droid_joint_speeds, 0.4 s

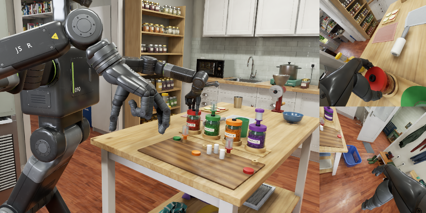R joints 70 81 -48 115 86 -76 18, 416 -363 316, 0 0 -100, 97 26 0, 91, tips 15 -6 124, 24 100 125, 6 100 125, -10 41 66, -21 39 60. L joints 85 65 -97 73 61 -100 124, 428 595 136, 0 0 -100, 44 -90 0, 73, tips 15 -5 124, 24 -93 125, 6 -93 125, -10 -43 56, -22 -41 51. Torso joints 385. Base. Camera 596 -880 480, -24 95 -21, 97 25 3

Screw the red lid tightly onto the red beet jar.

[0.00, 0.00, 0.00, 0.00, 0.00, 0.00, 0.00, 0.05, 0.000, 0.000, 0.000, 0.000, 0.000, 0.000, 0.000, 0.000, 0.000, 0.000, 0.000, 0.000, 0.000, 0.000, 0.000, 0.00, 0.22, -0.01, 0.36, -0.20, 0.29, -0.38, 0.39, 0.000, 0.000, 0.000, 0.000, 0.000, 0.000, 0.000, 0.000, 0.000, 0.000, 0.000, 0.000, 0.000, 0.000, 0.000, 0.000, 0.000, 0.000, 0.000]
